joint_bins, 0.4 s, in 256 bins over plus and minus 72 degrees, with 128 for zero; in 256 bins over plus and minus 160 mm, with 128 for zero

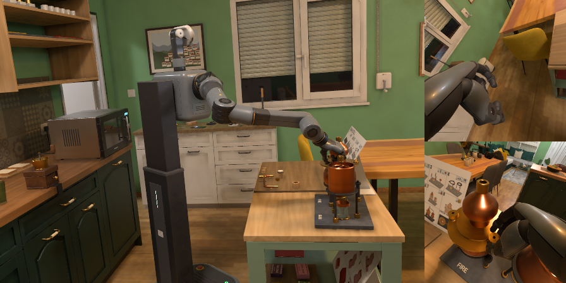R joints -47 56 38 88 94 -41 5, 278 -721 1006, 29 30 -91, 72 -69 0, 24, tips 17 27 123, 25 67 124, 6 67 124, -13 40 66. L joints 10 37 10 126 39 -97 13, 521 351 1168, 0 0 -100, -100 9 0, 17, tips 17 -23 108, 26 -69 109, 6 -44 75, -13 -40 67. Torso joints 811. Base. Camera -1166 -1653 1464, 63 75 -20, 75 -65 -8

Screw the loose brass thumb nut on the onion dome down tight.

122 121 123 145 78 140 193 5 130 148 120 127 119 125 128 119 124 128 128 126 128 128 128 128 128 128 128 45 128 128 128 128 128 128 128 128 128 128 128 128 128 128 128 128
